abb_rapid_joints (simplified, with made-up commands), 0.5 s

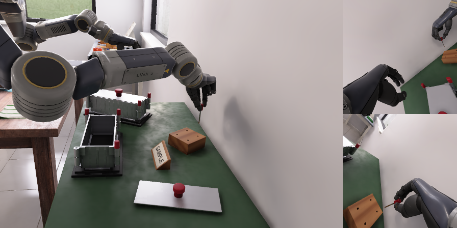R joints 22 59 -63 57 75 -41 -46, 688 -45 151, 34 14 -93, 50 81 31, 5, tips 15 37 124, 24 55 126, 6 59 125, -10 42 56, -22 42 51. L joints 87 51 -91 117 32 -49 24, 509 270 204, 39 -5 -92, -92 11 -39, 20, tips 15 -29 125, 24 -64 126, 7 -64 126, -10 -40 66, -21 -39 60. Torso joints 678. Base. Camera 421 -765 426, 22 90 -38, 98 -20 8
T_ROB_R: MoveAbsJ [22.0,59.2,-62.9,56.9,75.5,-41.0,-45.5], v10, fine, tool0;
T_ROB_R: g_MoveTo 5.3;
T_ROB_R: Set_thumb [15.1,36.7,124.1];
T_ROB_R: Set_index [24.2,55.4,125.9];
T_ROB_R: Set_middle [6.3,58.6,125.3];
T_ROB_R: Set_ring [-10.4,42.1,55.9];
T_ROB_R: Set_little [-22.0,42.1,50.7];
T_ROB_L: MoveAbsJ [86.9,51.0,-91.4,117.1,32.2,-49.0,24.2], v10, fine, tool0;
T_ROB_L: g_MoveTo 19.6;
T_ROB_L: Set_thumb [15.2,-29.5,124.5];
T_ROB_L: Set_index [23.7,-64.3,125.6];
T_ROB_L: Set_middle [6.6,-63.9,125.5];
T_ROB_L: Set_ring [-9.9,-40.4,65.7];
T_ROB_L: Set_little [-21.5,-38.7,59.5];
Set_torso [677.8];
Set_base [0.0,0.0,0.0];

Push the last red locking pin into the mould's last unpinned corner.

T_ROB_R: MoveAbsJ [37.1,54.4,-66.3,76.3,78.7,-52.5,-50.7], v200, fine, tool0;
T_ROB_R: g_MoveTo 0.0;
T_ROB_R: Set_thumb [17.1,47.7,120.6];
T_ROB_R: Set_index [22.5,49.9,124.1];
T_ROB_R: Set_middle [6.3,53.1,122.8];
T_ROB_R: Set_ring [-10.6,42.4,55.8];
T_ROB_R: Set_little [-21.6,42.1,50.6];
T_ROB_L: MoveAbsJ [87.0,50.9,-91.5,117.0,32.2,-49.0,24.1], v10, fine, tool0;
T_ROB_L: g_MoveTo 19.5;
T_ROB_L: Set_thumb [15.3,-29.3,124.5];
T_ROB_L: Set_index [23.6,-64.5,125.6];
T_ROB_L: Set_middle [6.6,-64.0,125.5];
T_ROB_L: Set_ring [-9.9,-40.5,65.6];
T_ROB_L: Set_little [-21.2,-38.7,59.5];
Set_base [-0.2,-0.1,0.0];
